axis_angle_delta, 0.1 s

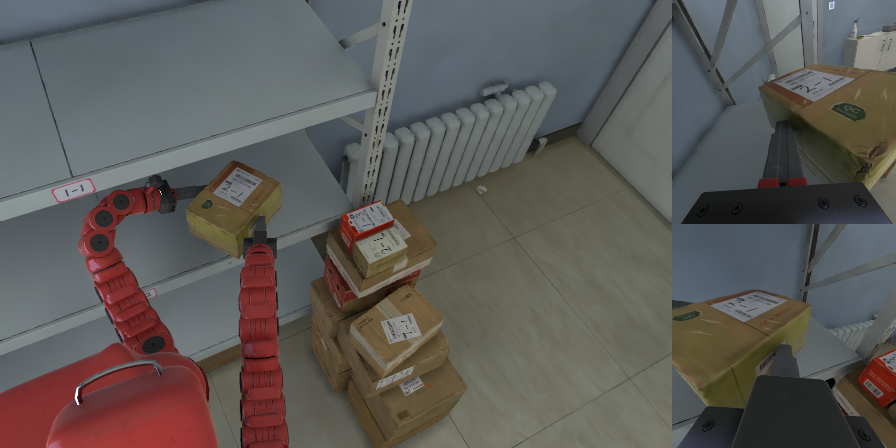R 467 587 1024, 38 87 -32, 91 -41 -3, 0. L 370 743 1026, 95 6 -30, 3 -99 -10, 0. Camera 181 -211 2189, 32 49 -81, 89 -46 7

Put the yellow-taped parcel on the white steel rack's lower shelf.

right position: -5.4 3.5 -2.0; rotation: 0.11 0.04 0.99 4.0; gripper: 0.0
left position: -4.1 1.6 -2.1; rotation: 0.02 -0.41 0.91 1.1
